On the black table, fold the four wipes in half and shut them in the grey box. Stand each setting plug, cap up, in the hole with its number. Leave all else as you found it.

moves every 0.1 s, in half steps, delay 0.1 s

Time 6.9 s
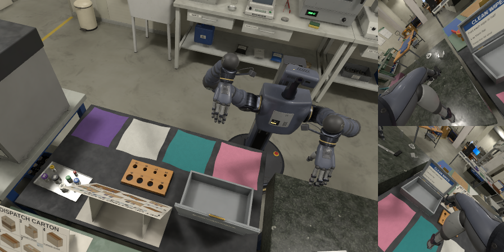C550 R552698438500600500481500402096t515488623i521606624m504606625r487607622l472604602e544713508 L644720378500600500519500598096t515512623i521394624m504394625r487393622l472396602e708714435

hold
R500496500 L500496500
R500486500e500486500 L500486500e500486500
R502472501e499472502 L500472500e503472499
R502462501e499462502 L502462501e503462499
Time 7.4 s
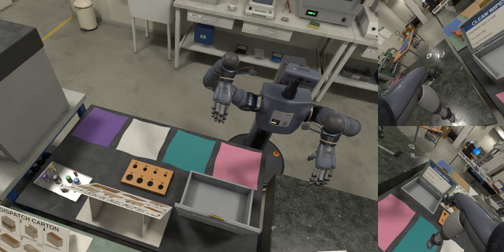C550 R552696438500600500481500402096t515488623i521606624m504606625r487607622l472604602e545712508 L644718378500600500519500598096t515512623i521394624m504394625r487393622l472396602e708713436

R502452501e504456498 L502454501e496458502
R500450500e506454497 L500450500e493456505
R500456500e504458498 L500454500e496458502
R500460500e500460500 L500460500e500460500
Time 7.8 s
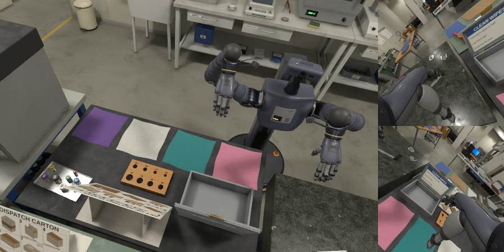C550 R552686438500600500481500402096t515488623i521606624m504606625r487607622l472604602e545702508 L644707378500600500519500598096t515512623i521394624m504394625r487393622l472396602e707704436

R500460500e500460500 L500460500e501460498
R500460500e499460502 L500460500e501460498
R500456500e500458500 L500458500e500458500
R502458501e500458500 L500458500e500458500
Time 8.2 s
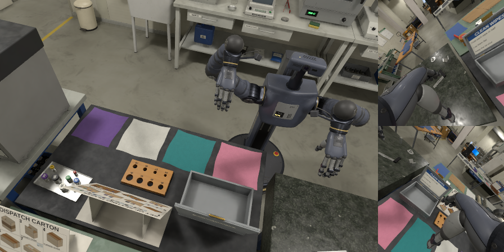C550 R552677438500600500481500402096t515488623i521606624m504606625r487607622l472604602e545693508 L644698378500600500519500598096t515512623i521394624m504394625r487393622l472396602e707695436

R502458501e500460500 L500458500e500458500
R499460502e500460500 L500460500e500458500
R500460500e500460500 L500460500e500460500
R500462500e499460502 L502460501e503460499
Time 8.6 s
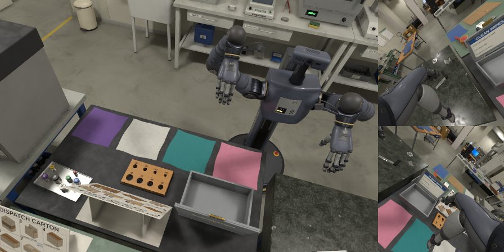C550 R552667438500600500481500402096t515488623i521606624m504606625r487607622l472604602e546684507 L644689378500600500519500598096t515512623i521394624m504394625r487393622l472396602e707686436

R500464500e496464502 L502464501e505462496
R500474500e491470504 L500474500e510468494
R500488500 L500488500e507482495
hold
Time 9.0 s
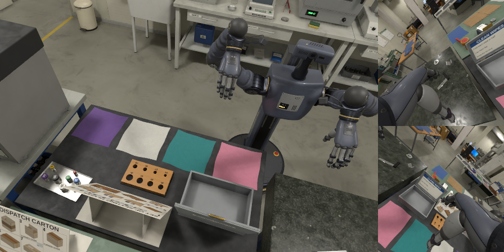C550 R552661438500600500481500402096t515488623i521606624m504606625r487607622l472604602e545676508 L644682378500600500519500598096t515512623i521394624m504394625r487393622l472396602e708677436

hold
hold
hold
hold
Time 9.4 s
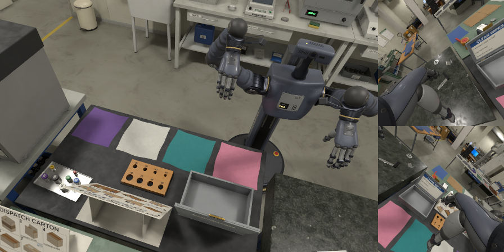C550 R552661438500600500481500402096t515488623i521606624m504606625r487607622l472604602e544676508 L644683378500600500519500598096t515512623i521394624m504394625r487393622l472396602e708677435

R502498501 B500500498
B500500493
B500500486
B500500479
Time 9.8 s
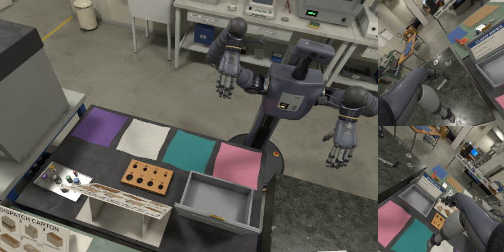C550 R551661440500600500480500402096t515488623i521606624m504606625r487607622l472604602e544676509 L642683378500600500520500598096t515512623i521394624m504394625r487393622l472396602e708677435

B500500472
R498500503 L496500502 B500500466
B500500460
B500500455
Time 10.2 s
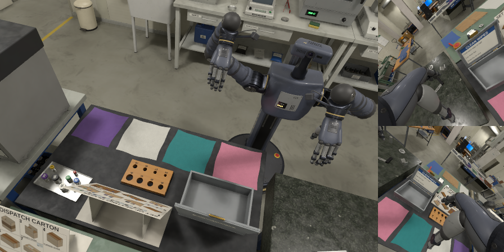C550 R543661451500600500471500404096t515488623i521606624m504606625r487607622l472604602e543676519 L628683381500600500529500596096t515512623i521394624m504394625r487393622l472396602e700677432

R499498502 B500500450
B500500445
L499498502 B500500439
B500500435
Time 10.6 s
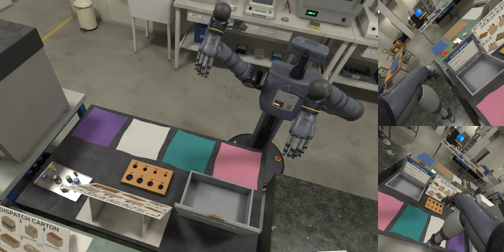C550 R532661472500600500456500410096t515488623i521606624m504606625r487607622l472604602e543676538 L605683389500600500544500590096t515512623i521394624m504394625r487393622l472396602e685677428

B500500431
R501500503 B500500428
B500500425
B500500422
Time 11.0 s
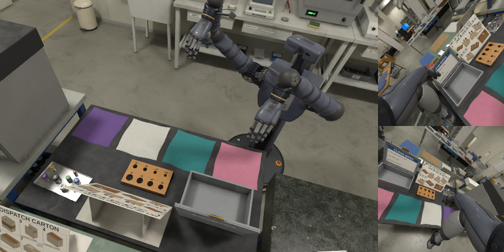C550 R523661502500600500438500422096t515488623i521606624m504606625r487607622l472604602e548676564 L576683406500600500562500579096t515512623i521394624m504394625r487393622l472396602e663677427

B500500419
B500500418
B500500417
B500500416
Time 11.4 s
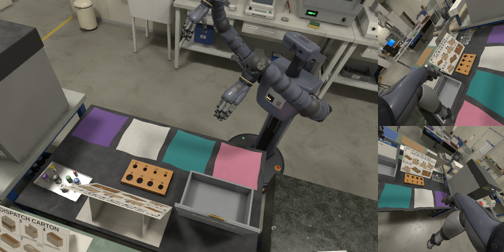C550 R521661538500600500421500439096t515488623i521606624m504606625r487607622l472604602e560676592 L549683432500600500579500561096t515512623i521394624m504394625r487393622l472396602e638677431

B500500416
B500500417
B500500417
L500500500 B500500419
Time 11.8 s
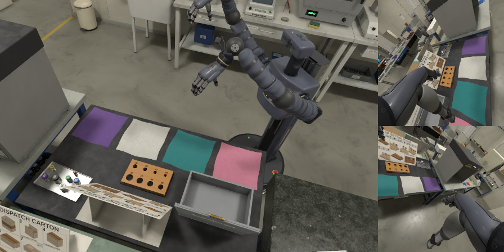C550 R528661575500600500408500461096t515488623i521606624m504606625r487607622l472604602e579676617 L528682465500600500592500539096t515512623i521394624m504394625r487393622l472396602e615677442

B500500421
B500500424
B500500426
B500500430
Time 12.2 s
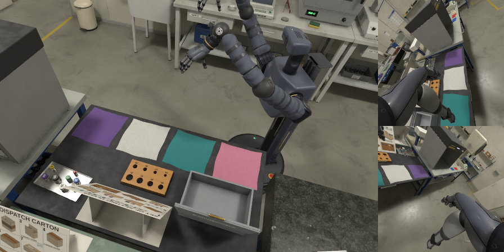C550 R543661607500600500401500484096t515488623i521606624m504606625r487607622l472604602e603676636 L517683500500600500599500516096t515512623i521394624m504394625r487393622l472396602e595677457

B500500434
B500500439
B500500443
L502498497 B500500448
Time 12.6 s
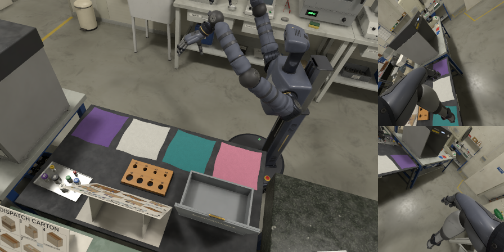C550 R562661630500600500400500504096t515488623i521606624m504606625r487607622l472604602e627676647 L514683531500600500600500496096t515512623i521394624m504394625r487393622l472396602e582677473

B500500454
B500500460
L499500497 B500500465
R498500496 B500500471
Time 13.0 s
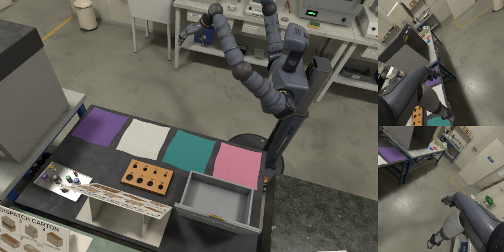C550 R576661644500600500402500518096t515488623i521606624m504606625r487607622l472604602e644676651 L516682551500600500598500482096t515512623i521394624m504394625r487393622l472396602e575677486

B500500478
L499500497 B500500485
R497498498 L499500495 B500500491
B501500497
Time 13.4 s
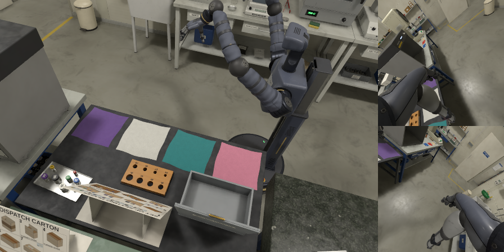C550 R583661649500600500403500524096t515488623i521606624m504606625r487607622l472604602e653676652 L518682560500600500597500476096t515512623i521394624m504394625r487393622l472396602e572677493

B507500500
B518500500
B529500500
B539500500
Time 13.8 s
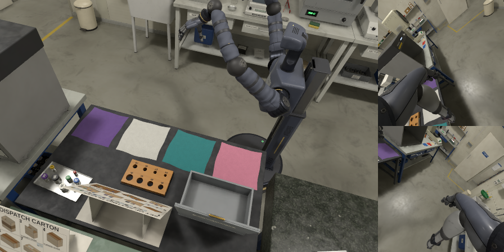C550 R580660650499600500403499524096t515488623i521606624m504606625r487607622l472604602e650676653 L514682561500600500597500476096t515512623i521394624m504394625r487393622l472396602e568677494

B548500500
R496502500 B555500500
B560500500
B564500500
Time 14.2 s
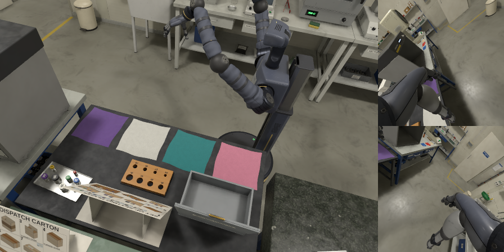C550 R558661655500600500403500524096t515488623i521606624m504606625r487607622l472604602e631676658 L492682567500600500597500476096t515512623i521394624m504394625r487393622l472396602e549677499

B566500500
B565500499
B563500499
B559500499
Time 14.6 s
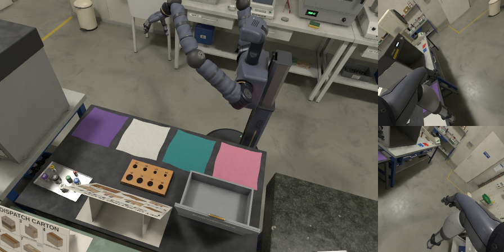C550 R529661663500600500403500525096t515488623i521606624m504606625r487607622l472604602e603676665 L463683574500600500597500476096t515512623i521394624m504394625r487393622l472396602e521677506

B553500500
B545500500
B537500500
B527500500
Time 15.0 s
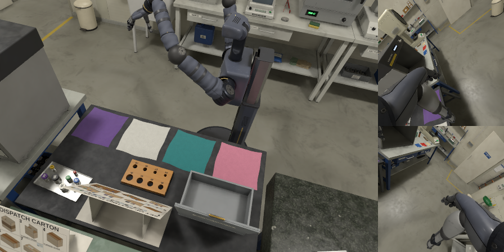C550 R507661668500600500403500525096t515488623i521606624m504606625r487607622l472604602e580676671 L442683580501600500597500476096t515512623i521394624m504394625r487393622l472396602e498677512

B516500500
hold
hold
hold
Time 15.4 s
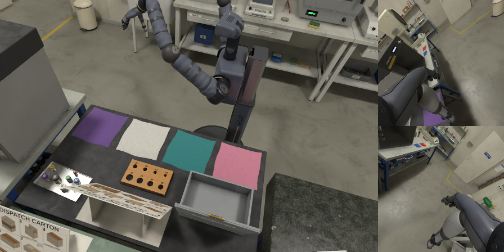C550 R502661670500600500403500525096t515488623i521606624m504606625r487607622l472604602e572676673 L436683581500600500597500476096t515512623i521394624m504394625r487393622l472396602e490677514

hold
hold
hold
L500500500
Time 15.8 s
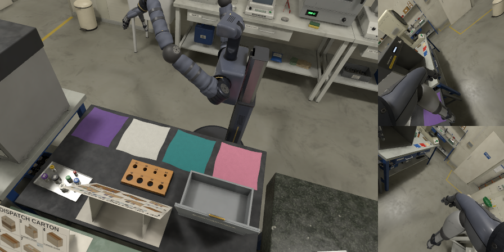C550 R502661670500600500403500525096t515488623i521606624m504606625r487607622l472604602e573676673 L436683581500600500597500476096t515512623i521394624m504394625r487393622l472396602e490677514

hold
hold
hold
B500500501
